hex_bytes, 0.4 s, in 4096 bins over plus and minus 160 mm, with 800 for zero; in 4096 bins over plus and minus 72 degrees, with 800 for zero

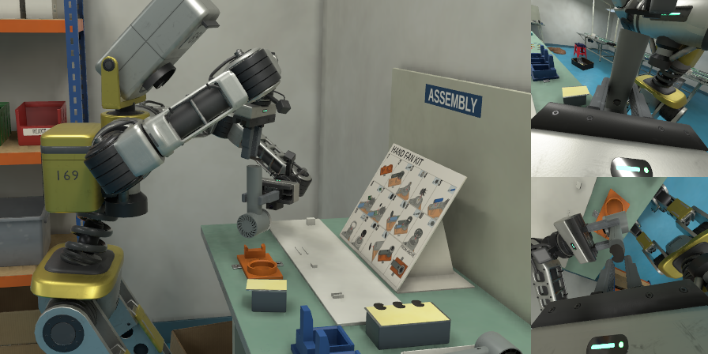R -35 309 1585, -14 99 8, -53 0 -85, 19. L -23 419 1576, -53 -1 -85, -85 0 53, 35. Base. Camera 604, 0 23 97, 100 -1 0

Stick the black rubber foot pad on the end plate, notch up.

81780583E800800800D797FA7FE7FD8058027FDC60800800800
